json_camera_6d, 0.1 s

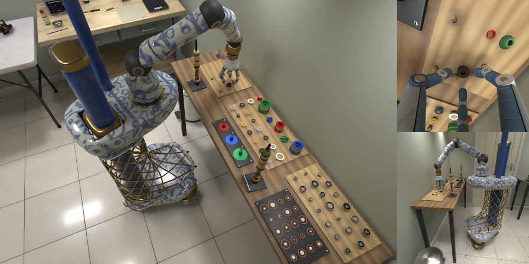R 176 -300 1363, 0 59 81, 95 -26 19, 47, tips 0 -32 147, 27 16 147, -27 15 147. Base. Camera 1760, -1 -59 -81
{"arm": {"position": [0.176, -0.300, 1.363], "rotation": [-0.323, -0.762, 0.561, 0.946, -0.260, 0.192], "gripper": 0.047, "thumb": [0.000, -0.032, 0.147], "index": [0.027, 0.016, 0.147], "middle": [-0.027, 0.015, 0.147]}, "base": [0.000, 0.000, 0.000]}

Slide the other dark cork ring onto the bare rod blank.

{"arm": {"position": [0.176, -0.295, 1.368], "rotation": [-0.323, -0.762, 0.561, 0.946, -0.260, 0.191], "gripper": 0.044, "thumb": [0.000, -0.030, 0.146], "index": [0.025, 0.015, 0.146], "middle": [-0.026, 0.014, 0.146]}, "base": [0.000, 0.000, 0.000]}
